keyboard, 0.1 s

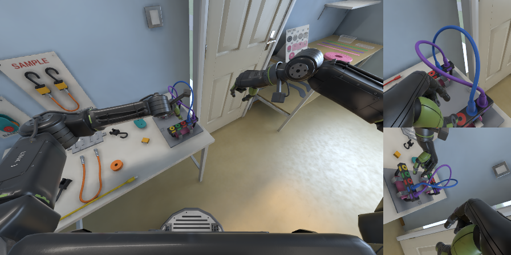R 198 325 438, 4 94 34, -88 -13 46, 16, tips 15 25 124, 15 69 125, 6 44 74, -10 40 66, -22 39 59. L -60 452 459, 35 92 16, 34 3 -94, 14, tips 15 -27 124, 15 -68 125, 6 -44 74, -10 -40 66, -21 -39 59. Base. Head 0 50. Camera 1386, 0 77 64, 100 0 0

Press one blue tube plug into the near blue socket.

R> x1 L> d5 f3 w1 x8 thumb 1 -6 -2 index 1 5 -1 little 1 0 -1
